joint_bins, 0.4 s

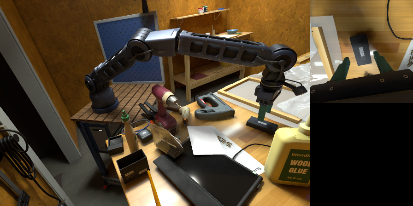R joints -67 60 24 47 -22 77 27, 369 871 989, 0 0 -100, 85 -53 0, 63. Camera 979 650 1396, -81 -32 -49, -29 95 -14

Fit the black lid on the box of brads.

130 133 130 135 124 118 130 146
